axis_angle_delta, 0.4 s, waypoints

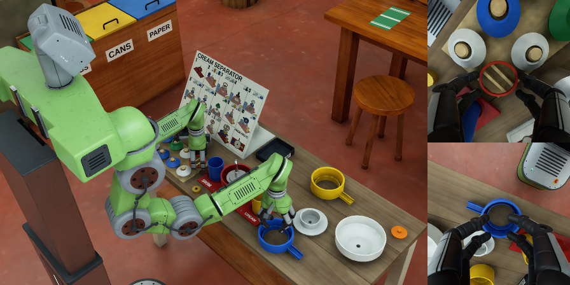R 454 -316 861, 0 0 -100, -39 92 0, 30, tips 19 -23 146, 18 23 147, -18 23 147, -18 -23 146. L 525 160 767, 0 0 -100, 71 71 0, 65, tips 19 40 146, 18 -41 146, -18 -40 146, -18 40 146. Base. Camera -311 -1011 2174, 45 58 -68, 74 -66 -7

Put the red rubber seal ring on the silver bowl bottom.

right position: 0.0 0.0 0.0; gripper: 3.0; index: 0.0 0.0 0.0; middle: 0.0 -0.1 -0.1; ring: 0.0 0.0 0.0
left position: 0.0 0.0 0.0; gripper: 6.5; thumb: 0.0 0.0 0.0; index: 0.0 0.0 0.1; middle: 0.0 0.8 0.0; ring: 0.0 -0.8 0.0
base: 0.0 0.0 0.0
